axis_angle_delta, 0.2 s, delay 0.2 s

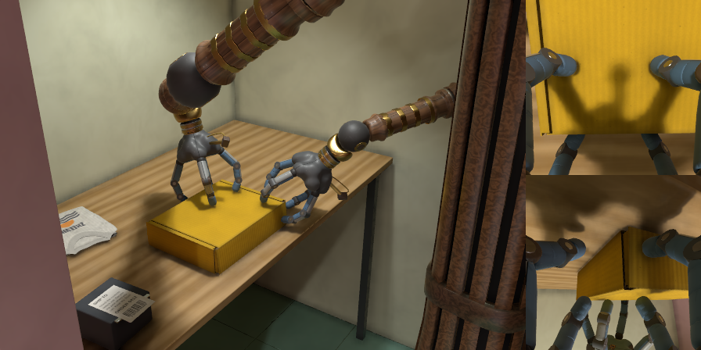R 520 -5 60, 56 42 -71, 1 86 51, 94, tips 0 -57 179, 58 0 179, 0 57 179, -56 0 179. L 667 112 77, -29 -4 -96, -77 60 21, 121, tips 0 70 179, 69 0 179, 0 -71 179, -70 0 179. Base. Camera -461 1039 829, 64 -64 -43, -71 -70 -1

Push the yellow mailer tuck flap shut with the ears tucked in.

right position: 0.9 0.0 -0.1; rotation: -0.19 -0.80 -0.56 1.3; gripper: 9.4; thumb: 0.0 0.0 0.0; index: -1.0 -0.4 -0.1; middle: 0.0 0.0 0.0; ring: 0.1 0.0 0.0
left position: -0.5 -0.3 -0.2; rotation: -0.29 0.84 -0.47 0.9; gripper: 10.6; thumb: 0.0 0.0 0.0; index: 0.0 0.0 0.0; middle: 0.7 0.6 0.0; ring: 0.4 0.4 -0.1
base: 0.0 0.0 0.0
